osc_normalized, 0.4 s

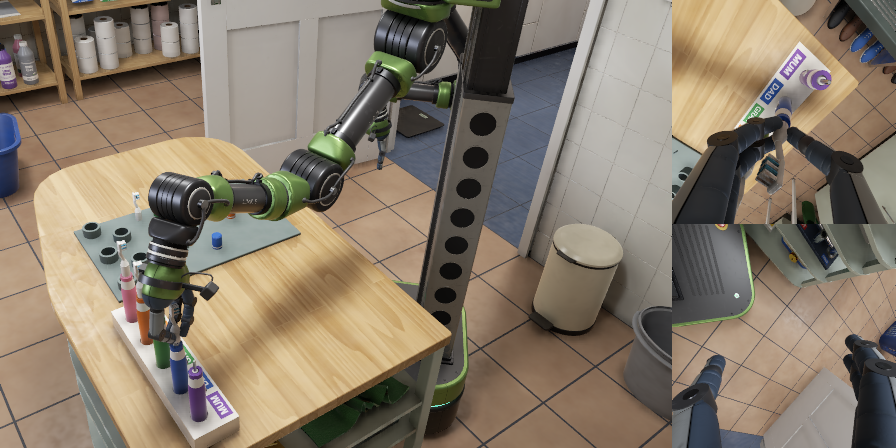R 184 -219 760, 37 0 -93, 93 0 37, 126, tips 0 -75 146, 12 74 147, -12 74 147. L 412 841 1004, -2 -3 -100, 21 98 -4, 3, tips 0 10 144, 12 -10 146, -12 -10 146. Base. Camera 103 1579 1806, 6 -80 -59, -99 -12 6

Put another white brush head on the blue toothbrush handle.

[0.000, 0.000, 0.000, 0.000, 0.000, 0.000, -1.00, 0.000, 0.000, 0.000, 0.000, 0.000, 0.000, 0.000, 0.000, 0.000, 0.001, -0.001, -0.024, 0.027, -0.010, -0.001, 0.87, 0.000, 0.087, 0.031, 0.000, -0.085, 0.030, 0.000, -0.069, 0.026, 0.000, 0.000, 0.000]
